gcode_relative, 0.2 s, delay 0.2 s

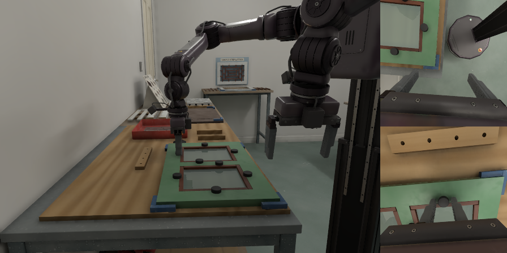R 490 -295 45, 0 0 -100, -43 -90 0, 34. L 390 115 143, -9 -18 -98, -90 43 0, 110. Camera 833 484 330, -43 -87 -23, -89 45 -2

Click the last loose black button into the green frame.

T1 G91 G1 X-6.0 Y-2.1 Z20.9 A0.0 B0.0 C0.0 S73.9
T2 G91 G1 X0.0 Y0.1 Z0.0
